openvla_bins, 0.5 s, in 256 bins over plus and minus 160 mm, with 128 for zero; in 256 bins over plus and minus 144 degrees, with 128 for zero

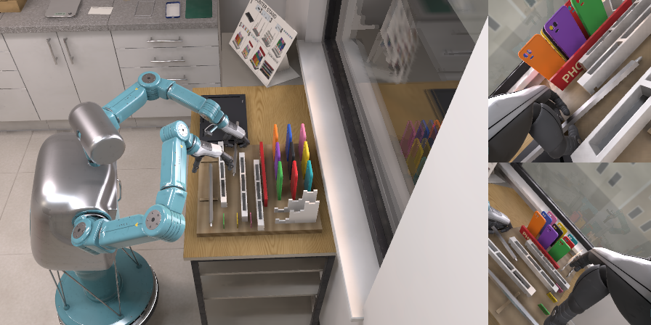R -109 17 1583, 0 67 75, 98 -14 12, 96, tips 15 -12 123, 21 106 124, 4 106 125. L -33 -64 1991, 0 67 75, -100 -3 3, 12, tips 17 -28 107, 17 -67 108, 6 -44 74. Base. Camera 1466, 0 -67 -75

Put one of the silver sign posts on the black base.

128 128 128 128 128 128 255 128 128 128 128 128 128 128 128 128 128 128 128 128 128 128 10 129 124 128 129 135 128 128 128 128 128 128 128
